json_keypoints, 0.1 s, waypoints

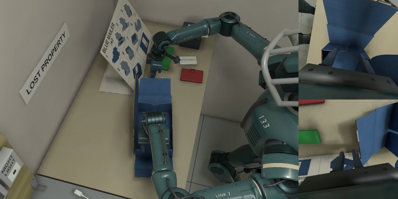R 554 -278 82, 17 3 -99, -22 98 -1, 24. L 457 94 82, 1 -1 -100, 98 22 1, 65. Base. Camera 332 637 1150, 15 -58 -80, -97 -25 0
{"right": {"points": [533.7, -282.0, 200.4, 558.4, -300.0, 82.3, 548.7, -256.8, 81.9]}, "left": {"points": [455.6, 95.3, 201.5, 498.4, 103.5, 81.9, 415.2, 84.7, 81.2]}, "base": [0.0, 0.0, 0.000]}

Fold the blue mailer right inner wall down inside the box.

{"right": {"points": [531.2, -272.1, 210.5, 555.7, -290.1, 92.3, 546.0, -246.9, 92.0]}, "left": {"points": [457.3, 94.6, 191.5, 500.8, 104.3, 71.3, 412.8, 84.0, 71.7]}, "base": [0.4, 0.1, 0.000]}
